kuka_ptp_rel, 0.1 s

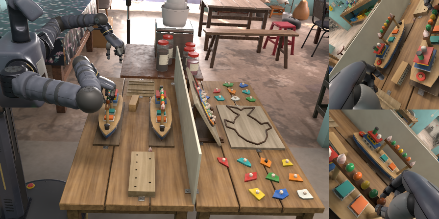R joints 91 32 -87 137 55 -95 92, 407 -48 175, 3 0 -100, 98 18 3, 5, tips 16 33 124, 16 60 126, 7 45 63, -10 43 56, -22 42 51. L joints 113 86 -97 121 102 -66 -4, 435 313 242, 0 0 -100, -77 64 0, 47, tips 15 -4 124, 15 -89 125, 7 -43 74, -10 -40 66, -21 -39 59. Torso joints 650. Camera 467 -1463 914, 13 87 -48, 99 -11 6

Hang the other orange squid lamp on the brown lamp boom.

R: PTP_REL {A1 0.25, A2 -0.03, A3 0.33, A4 -0.03, A5 0.48, A6 -0.15, A7 -0.08}
R: GRIP(7.4)
R: SET_thumb({thumb_x -0.1, thumb_y -1.6, thumb_z 0.1})
R: SET_index({index_x -0.2, index_y 1.6, index_z 0.1})
L: GRIP(46.4)
